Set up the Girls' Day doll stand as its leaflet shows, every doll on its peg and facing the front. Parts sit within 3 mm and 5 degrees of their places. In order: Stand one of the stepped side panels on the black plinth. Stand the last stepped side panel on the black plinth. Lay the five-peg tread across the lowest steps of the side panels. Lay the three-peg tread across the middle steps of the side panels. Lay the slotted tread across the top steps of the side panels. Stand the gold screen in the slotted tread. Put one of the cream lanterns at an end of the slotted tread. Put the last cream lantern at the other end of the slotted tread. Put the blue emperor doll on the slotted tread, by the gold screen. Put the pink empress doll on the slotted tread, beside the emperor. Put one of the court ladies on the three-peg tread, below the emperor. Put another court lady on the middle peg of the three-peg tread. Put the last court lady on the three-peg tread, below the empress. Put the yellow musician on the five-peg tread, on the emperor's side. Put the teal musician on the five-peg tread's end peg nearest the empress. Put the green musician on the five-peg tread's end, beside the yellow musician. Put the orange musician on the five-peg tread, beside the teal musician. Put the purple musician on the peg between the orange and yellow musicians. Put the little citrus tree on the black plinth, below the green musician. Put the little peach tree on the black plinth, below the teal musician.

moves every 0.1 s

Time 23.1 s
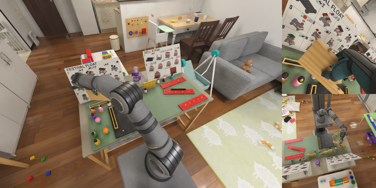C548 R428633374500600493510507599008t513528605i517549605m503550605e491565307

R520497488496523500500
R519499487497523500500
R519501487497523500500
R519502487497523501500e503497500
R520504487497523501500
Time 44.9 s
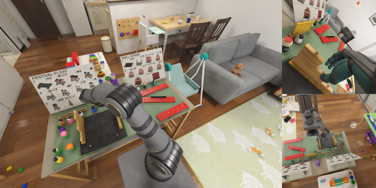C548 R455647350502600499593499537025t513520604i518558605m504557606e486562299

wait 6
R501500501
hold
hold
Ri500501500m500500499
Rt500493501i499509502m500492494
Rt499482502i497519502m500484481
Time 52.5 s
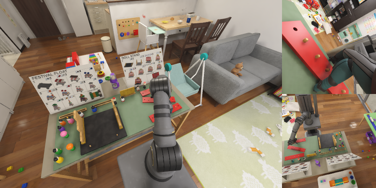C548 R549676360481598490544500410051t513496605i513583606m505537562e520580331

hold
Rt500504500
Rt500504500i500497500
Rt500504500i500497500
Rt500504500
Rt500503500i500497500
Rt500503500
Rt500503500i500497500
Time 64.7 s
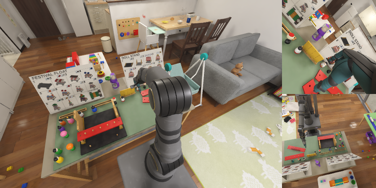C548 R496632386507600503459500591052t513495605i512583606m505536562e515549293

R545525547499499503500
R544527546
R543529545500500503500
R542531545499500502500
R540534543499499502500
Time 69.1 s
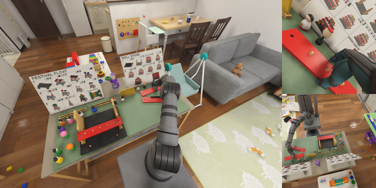C548 R532676423500600500458500591035t513507605i513574606m505536562e533590333

Rt501516498i501485499
Rt501516498i501484499m500500497
Rt501516498i501483499m500500497
hold
Rm500500497
hold
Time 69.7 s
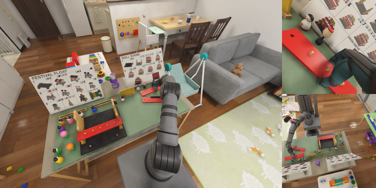C548 R532676423500600500458500591033t513509605i513573606m505536556e533590333

R500498500
R500488500m500500498
R499476499
R494463494
R487455488m500501499
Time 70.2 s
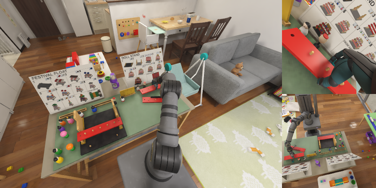C549 R530671423500600500457500590033t513509605i513573606m505536554e532589333

R476453478
R466455470
R460461464
R456466460500501500500
R454471458
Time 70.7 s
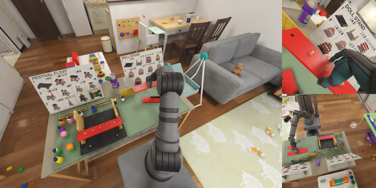C548 R514649408500600501458500591034t513509605i513573606m505537553e525565319

R452475457
R451478457
R451480457
R451482456
R451484456499501500500
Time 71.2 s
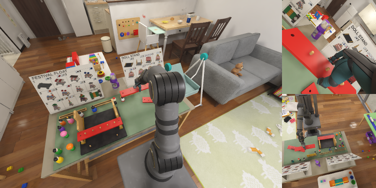C548 R492640388500600501459500591034t513509605i513573606m505537553e516552301

R450486456
R450488456
R450489456
R450490455
R449491455
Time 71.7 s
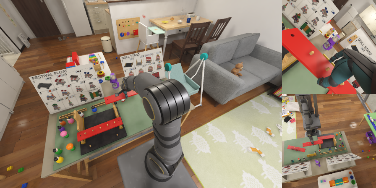C548 R470634369501600500459500591034t513509605i513573606m505537553e512547286

R449493455500501501500
R449495455
R449496455
R449499455499501500500
R450501455
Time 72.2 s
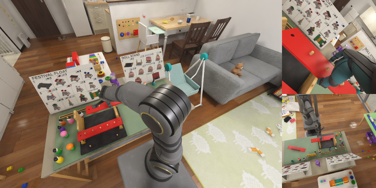C548 R446633349501600500460500592034t513509605i513573606m505537553e510547280

R450505456
R453509458
R463513467
R475517477
R487520490
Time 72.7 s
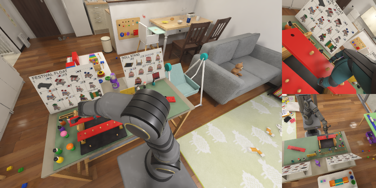C548 R429638334501600500461500592034t513509605i513573606m505537553e501549279

R494523498
R499524505
R500524507
R501516506
hold
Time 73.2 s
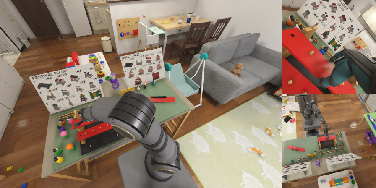C548 R428648335500600500461500592034t513509605i513573606m505537553e494552280

hold
R501500501
hold
R501500501500501500500
R501501502501501500500
R500504504
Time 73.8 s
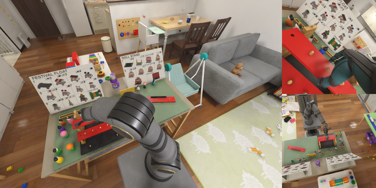C548 R428648335500600500461500592034t513509605i513573606m505537553e493552280

R500506504501500500500
R500507503
R501507502
R501507501
R501505501
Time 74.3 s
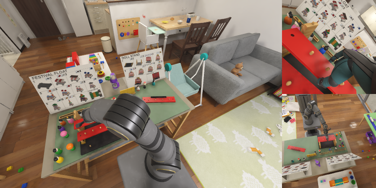C548 R428652336500600501461499592034t513509605i513573606m505537553e490553280

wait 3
Rt500508499i501492500
Rt500499500i500499500
Ri500501500
Rt500499500i500502500
Rt500499500i500502500
Rt500498500i500503500
Rt500491500i500506500m500499503
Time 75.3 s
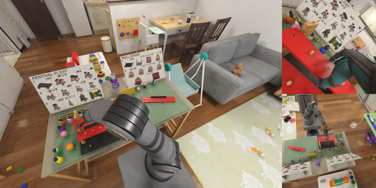C548 R428652336501600501461499592039t513506604i513577606m505537553e490554280

Rm500500505
Ri500502500m500500505
Rm500500505
R500494501m500500504
R500484503m500500504
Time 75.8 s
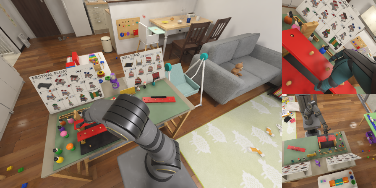C548 R428651336501600501461499592048t513498604i513581606m505537561e490554280

R501477505t500497500i500503500
R503475506500501500500
R509476511
R516478519500502500500
R525481530500503500500
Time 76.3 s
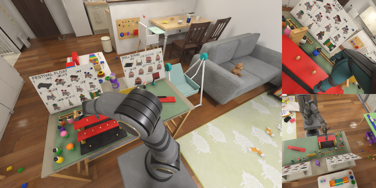C548 R432641341501600501463499593053t513495604i513584606m505537562e497550281

R534485540500504500500
R541490545500505500500
R545496547500506500500
R548500546500506500500
R550503544500506500500
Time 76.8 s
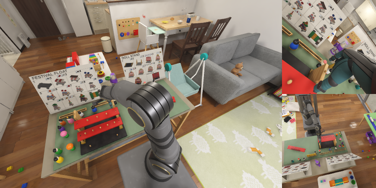C548 R450638361501600501471499596053t513495604i513584606m505537562e503549285

R551506541500506500500
R552508539500506500500
R553510537500505500500
R555511535500505500500
R557512532500506500500
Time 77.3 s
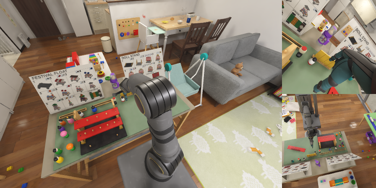C548 R474642377501600500479500598053t513495604i513584606m505537562e507550292

R558513529500506500500
R559515526500506500500
R559516523500506500500
R560517521500506500500
R561519518500506500500
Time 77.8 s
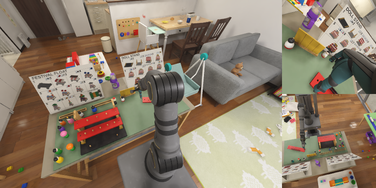C548 R501650387500600500488500599053t513495604i513584606m505537562e515552301

R561520515500505500500
R561521512500505500500
R560522510500505500500
R557523507500505500500
R550523505500505500500
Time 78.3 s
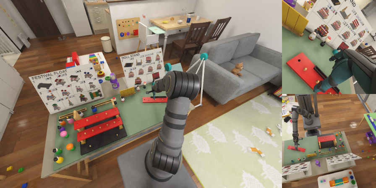C548 R527659392500600500496500600053t513495604i513584606m505537562e530557309

R541523503500504500500
R530520502
R519517501500502500500
R509511500
R504506500
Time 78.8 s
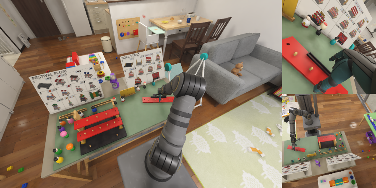C548 R537667392500600500499500600053t513495604i513584606m505537562e539562313

hold
hold
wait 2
R499509500
R499518500500499500500
R500522500
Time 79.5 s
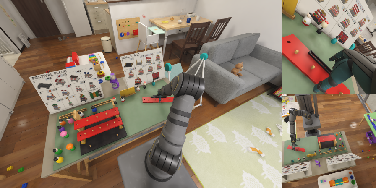C548 R538670392500600500499500600053t513495604i513584606m505537562e539564315

R500519500
R500512500
hold
hold
Rt500503500i500499500
Rt500505500i500497500
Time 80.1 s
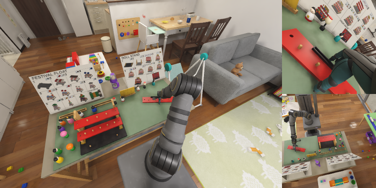C548 R538676392500600500498500600052t513495604i513583606m505537562e540567318

R500500500t500505500
Rt500505500i500497500
Rt500505500i500497500
Rt500505500i500497500
Rt500505500i500497500
Rt500504500i500497500
Rt500504500i500497500
Rt500499500i500497500
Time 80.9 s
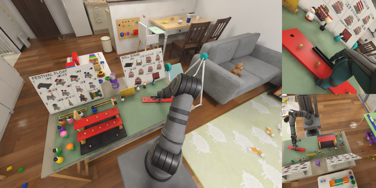C548 R538676392500600500498500600038t513506604i513575606m505537562e540567318

Ri500497500
Rt500499500i500502500
Rt500507500i500496500m500500499
Rt500514500i500489500m500500497
Rt501517498i501484499
Rm500500497
Rt501516498i501484499m500500497
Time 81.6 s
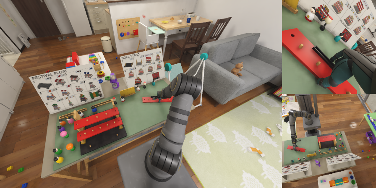C548 R538676392500600500498500600034t513508604i513573606m505537559e540567318

hold
Rm500500497
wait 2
R500488500m500500498
R499475499
R492461497
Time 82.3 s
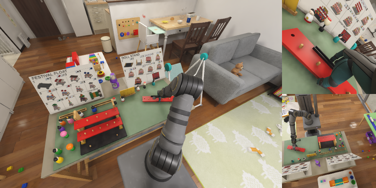C548 R538672392500600500498500600034t513508604i513573606m505537555e539565315

R483453493500499500500m500501498
R469451489500497500500
R458453485500496500500
R449459482499495500500
R445465480499494500500
